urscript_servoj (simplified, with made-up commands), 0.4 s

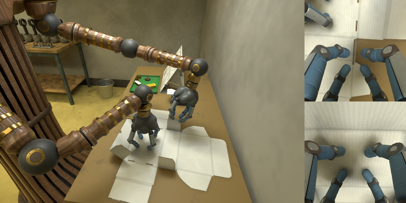R joints 22 49 -73 90 47 -104 12, 666 -13 18, -1 -1 -100, 71 70 -1, 62, tips 0 -43 177, 39 1 176, -1 38 176, -40 0 176. L joints 16 72 -72 46 79 -100 -15, 814 126 100, -27 -14 -95, -71 70 10, 39, tips 0 29 179, 30 0 179, 0 -29 179, -30 0 179. Torso joints 344. Base. Camera 831 -591 659, -18 82 -55, 98 21 -1
right: servoj([0.3867, 0.8477, -1.2654, 1.5784, 0.8232, -1.8120, 0.2024])
right: rq_move(175)
right: set_thumb([0.000, -0.043, 0.177])
right: set_index([0.039, 0.001, 0.176])
right: set_middle([-0.001, 0.038, 0.176])
right: set_ring([-0.040, 0.000, 0.176])
left: servoj([0.2757, 1.2529, -1.2609, 0.7955, 1.3852, -1.7381, -0.2702])
left: rq_move(204)
left: set_thumb([0.000, 0.029, 0.179])
left: set_index([0.030, 0.000, 0.179])
left: set_middle([0.000, -0.029, 0.179])
left: set_ring([-0.030, 0.000, 0.179])
set_torso([0.344])
set_base([0.000, 0.000, 0.0000])

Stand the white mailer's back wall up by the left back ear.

right: servoj([0.3957, 0.8317, -1.2808, 1.5724, 0.8067, -1.7847, 0.1917])
right: rq_move(161)
right: set_thumb([0.000, -0.046, 0.179])
right: set_index([0.046, 0.000, 0.178])
right: set_middle([0.000, 0.045, 0.179])
right: set_ring([-0.046, 0.000, 0.178])
left: servoj([0.2680, 1.2415, -1.2625, 0.7831, 1.3759, -1.7240, -0.2767])
left: rq_move(212)
left: set_thumb([0.000, 0.024, 0.179])
left: set_index([0.025, 0.000, 0.179])
left: set_middle([0.000, -0.024, 0.179])
left: set_ring([-0.025, 0.000, 0.179])
set_torso([0.342])
set_base([0.000, 0.000, -0.0002])
